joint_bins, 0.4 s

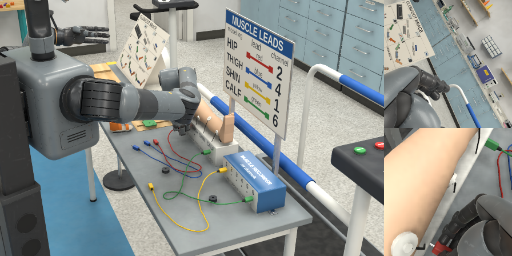R joints 68 15 -62 56 -124 86 -14, 610 72 48, 37 46 -81, -26 -78 -57, 6, tips 16 36 123, 25 59 124, 6 59 124, -14 43 56. L joints -14 24 47 132 -98 63 -111, 440 330 390, 60 -80 -2, -78 -59 21, 96, tips 17 13 122, 29 -106 123, 6 -107 125, -18 -107 121. Torso joints 655. Base. Camera -548 -1249 941, 60 66 -46, 74 -67 0

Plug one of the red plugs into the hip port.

130 126 129 116 129 125 120 0 128 128 128 128 128 128 128 128 128 128 128 128 128 128 127 128 127 128 128 255 128 128 128 128 128 128 128 128 128 128 128 128 128 128 128 128
